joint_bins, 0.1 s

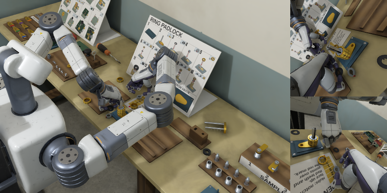R joints 96 4 -95 50 135 -91 -76, 552 42 19, -13 -9 -99, -57 82 0, 20, tips 16 23 107, 17 71 107, 6 44 74, -10 40 66, -21 40 60. L joints 112 29 -105 133 69 -84 88, 411 67 2, -3 22 -98, -96 25 9, 14, tips 17 -25 106, 17 -65 108, 6 -43 72, -10 -40 64, -21 -39 58. Torso joints 514. Base. Camera -173 -817 952, 51 57 -64, 76 -65 1

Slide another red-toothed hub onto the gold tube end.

128 128 128 128 128 128 128 52 128 128 128 128 128 128 128 128 128 128 128 128 128 128 128 130 129 132 126 133 127 129 0 128 128 128 128 128 128 128 128 127 128 128 127 128 128 128 128 128 128 128
